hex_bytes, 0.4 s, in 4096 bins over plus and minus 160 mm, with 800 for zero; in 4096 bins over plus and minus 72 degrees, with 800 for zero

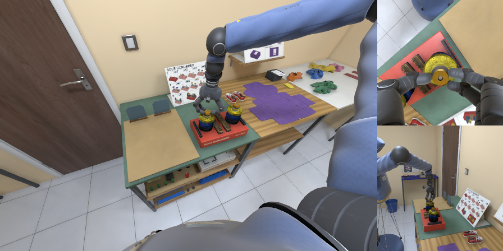R 107 496 558, -1 100 0, -94 -1 33, 32, tips 0 -29 159, 15 26 160, -15 26 160. Head -12 47. Camera 1451, 0 73 68, 100 0 0

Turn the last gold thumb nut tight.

8018127FA7FF7FA36CC95800800800800800800800800800800800
